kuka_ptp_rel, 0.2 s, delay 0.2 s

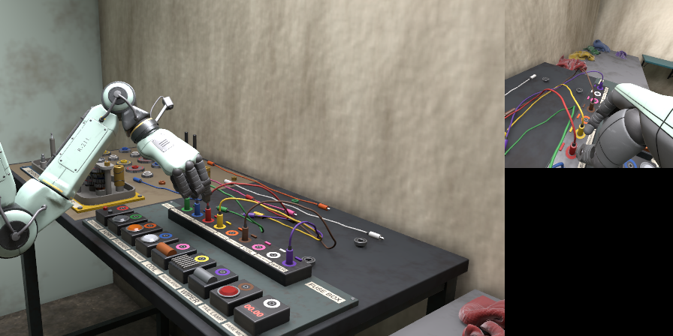R joints 25 5 132 -43 -108 76, 420 -311 105, 35 -23 -91, -47 -88 5, 9, tips 19 36 148, 21 76 150, 8 53 90, -13 48 79. Torso joints 624. Base. Camera -566 -829 476, 89 36 -27, 38 -93 2

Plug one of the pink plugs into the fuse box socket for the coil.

PTP_REL {A1 -0.17, A2 3.67, A3 -0.20, A4 -1.26, A5 -0.68, A6 -10.38}
GRIP(9.6)
